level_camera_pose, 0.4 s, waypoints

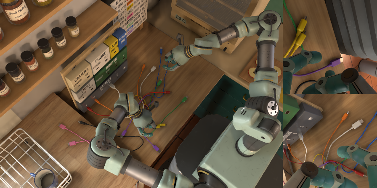R 143 1144 755, -63 76 16, 74 64 -19, 32, tips 0 28 102, 19 11 146, -19 11 147. L 91 1250 435, 53 81 -24, 74 -59 -34, 34, tips 0 -29 102, 20 -12 147, -20 -11 147. Base. Camera 1333, 2 89 45, 100 -2 0
R536786439437576516574564481032t500500500i500500500m500500500 L523812359553581476574441466034t500500500i500500500m500500500 B500500500

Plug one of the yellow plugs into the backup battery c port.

R536786439437576516574565481032i500499500m500499500 L522816371563578493577437493034
